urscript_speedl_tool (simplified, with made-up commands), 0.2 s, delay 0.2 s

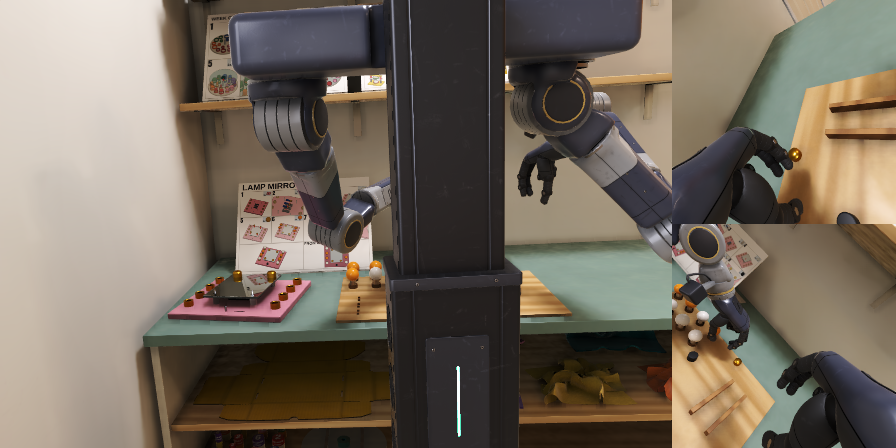R 451 205 1200, -3 99 14, -25 -14 96, 50, tips 15 14 124, 24 79 126, 6 79 125, -10 41 66, -22 39 60. L 270 374 1347, 0 100 0, -81 0 -59, 34, tips 16 -22 124, 24 -71 125, 6 -71 125, -9 -40 66, -21 -39 60. Base. Camera 460, -1 20 98, 100 6 0

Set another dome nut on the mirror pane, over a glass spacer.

right: speedl(in_tool([-0.006, -0.001, 0.002, 0.00, 0.00, 0.00]), a=5)
right: rq_move(122)
right: set_thumb([0.000, 0.000, 0.000])
right: set_index([0.000, 0.000, 0.000])
right: set_middle([0.000, 0.000, 0.000])
right: set_ring([0.000, 0.000, 0.000])
right: set_little([0.000, 0.000, 0.000])
left: speedl(in_tool([0.002, -0.004, 0.001, 0.00, 0.00, 0.00]), a=5)
left: rq_move(165)
left: set_thumb([0.000, 0.000, 0.000])
left: set_index([0.000, 0.000, 0.000])
left: set_middle([0.000, 0.000, 0.000])
left: set_ring([0.000, 0.000, 0.000])
left: set_little([0.000, 0.000, 0.000])
set_base([0.059, -0.206, 0.16])
